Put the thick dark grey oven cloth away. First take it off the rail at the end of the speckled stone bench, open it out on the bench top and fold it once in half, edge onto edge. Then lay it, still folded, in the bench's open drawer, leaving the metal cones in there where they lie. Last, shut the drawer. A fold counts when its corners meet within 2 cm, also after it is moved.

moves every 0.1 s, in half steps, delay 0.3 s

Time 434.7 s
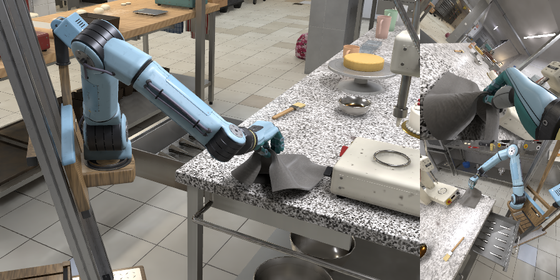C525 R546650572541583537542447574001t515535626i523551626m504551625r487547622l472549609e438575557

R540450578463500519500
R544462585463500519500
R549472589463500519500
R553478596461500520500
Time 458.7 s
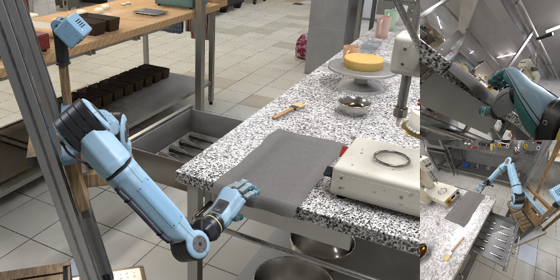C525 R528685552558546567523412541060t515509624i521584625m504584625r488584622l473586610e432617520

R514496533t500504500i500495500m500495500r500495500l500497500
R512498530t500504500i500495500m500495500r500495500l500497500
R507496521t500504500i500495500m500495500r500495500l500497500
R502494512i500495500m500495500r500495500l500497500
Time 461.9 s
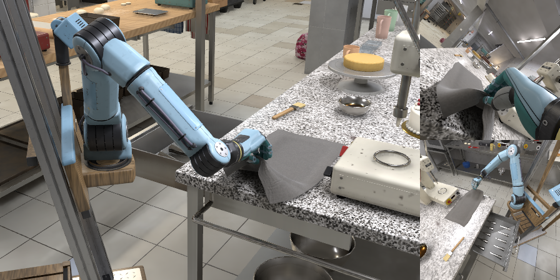C525 R538655570545578543540439569002t514534625i521551626m503550626r487547621l472549609e438574559

R529438555465500520500
R532446560464500521500
R536458567463500519500
R540466574463500519500
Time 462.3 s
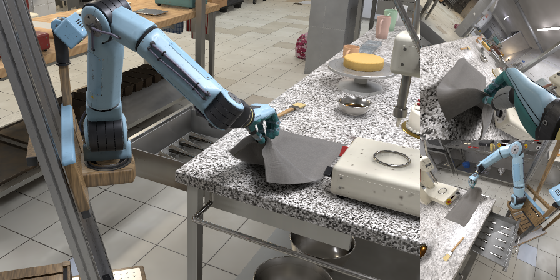C525 R543643578534591525545461580002t514533625i521551626m503550625r487547621l472549609e440564579

R543474579463502519500
R544480581464502521500
R546488584464500521500
R547494586463500519500
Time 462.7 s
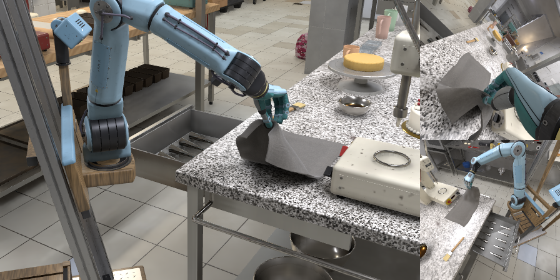C525 R549638590522597504549485586002t514533625i521550626m503550625r487547621l472549609e442561591

R548506588464500518500
R548516588464500518500
R549526589465500520500
R551534593464500518500
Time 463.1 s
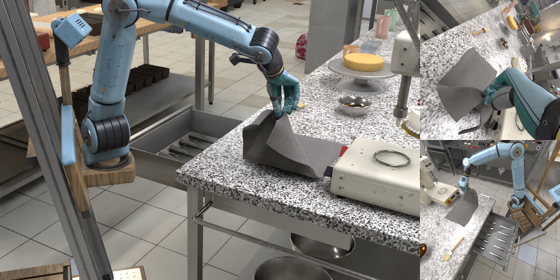C525 R557637604510598482549511587002t514533626i521550625m503550625r487547621l472549609e450561596

R549540594466502517500
R551546593466502517500i499490496
R548552592470500517500
R548560588476500514500
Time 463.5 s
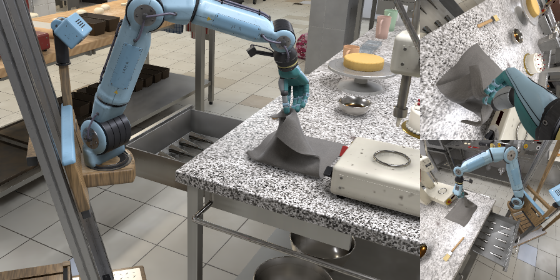C525 R566642618499593462546534582002t515533626i521550625m503549625r487547621l472549609e465566600

R543568584480500509500
R541572580483500507500t502524492
R541570576
R538564570
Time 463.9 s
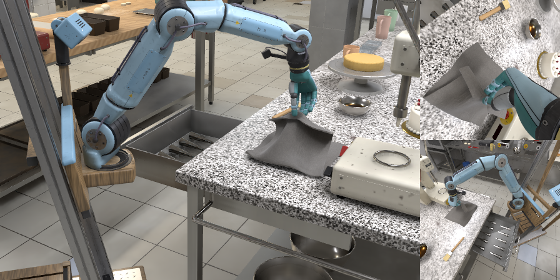C525 R575653633490585448543550575002t515532626i521549625m503549625r487547621l472549609e483574608

R535552565505500497500
R529542559510500494500
R524530546511500491500
R518522536511500491500
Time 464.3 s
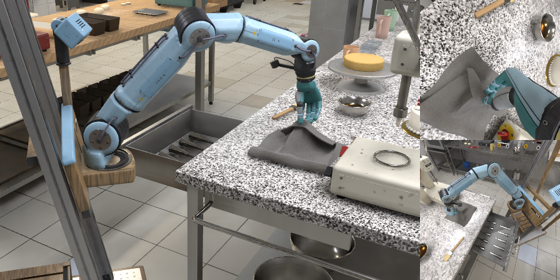C525 R582664646488583445542554573002t515532626i521549625m503549625r487547621l472549609e494583615

R510512522
R503504510
hold
hold
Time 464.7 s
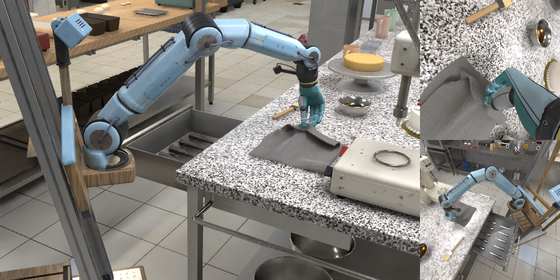C525 R586669653492587451544548576002t515532626i521549625m503549625r487547621l472549609e498586617

hold
hold
hold
hold
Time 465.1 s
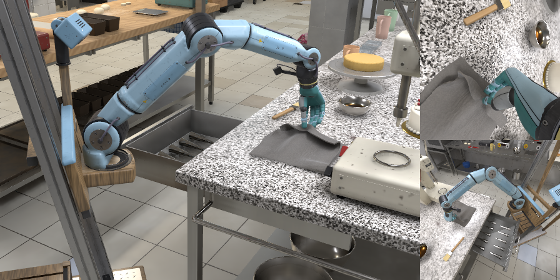C525 R586669653492587451544547576002t515532626i521549625m503549625r487547621l472549609e498586617

hold
hold
hold
R499506505
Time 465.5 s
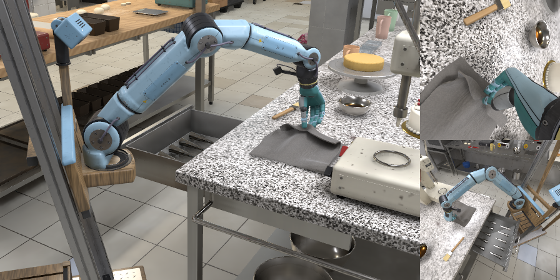C525 R586669653492587451544547576002t515532626i521549625m503549625r487547621l472549609e498586617

R499516510
R498528513
R499532510
R499524505
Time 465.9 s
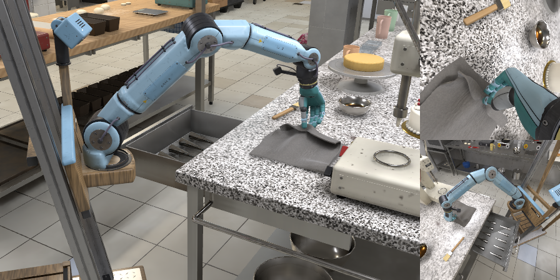C525 R586671654492587451544547576002t515532626i521549625m503549625r487547621l472549609e498586617

hold
hold
hold
R497496499m501495498l500501501
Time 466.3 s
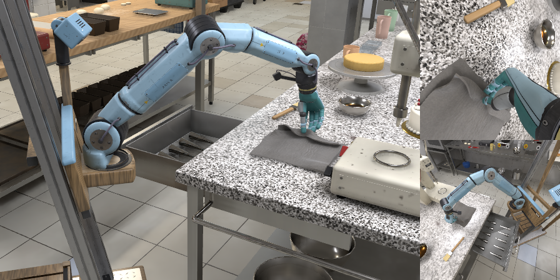C525 R586675655492587451544547576002t515532626i521549625m503549625r487547621l472549609e499588618

Rt501513496i500501500m501505501r499510503l497508503
R497494499t500488500i500525503m500521503r498530504l497525503
Rt500470499i500540501m500537501r498538501l499537499
R500494500t500465499i499538498m501536499r500531498l502535496
R500494500m501523498r502517497
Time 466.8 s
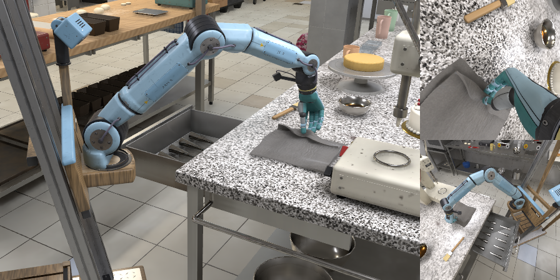C525 R586675655492587451544547576008t515534625i522556627m504557626r486559624l469559612e499588618

R498494501t500491499i500511498m501511499r502511498l503508497
R498492501502500499500i500507499m500504499l502504498
R498476501509500495500i500506499
R497460499516500491500
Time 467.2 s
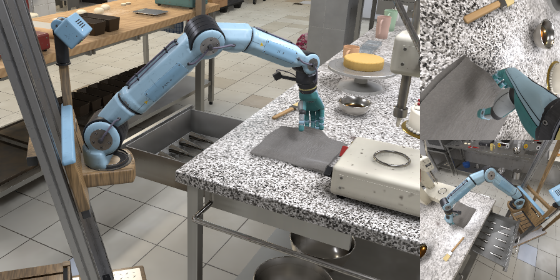C525 R586675655492587451544547576077t515500624i521592625m504593626r487591622l471593608e499587618

R496448498523500487500i500501500
R496444498528500484500i500498501
R494446494530500483500i500497501
R493450492532498484500
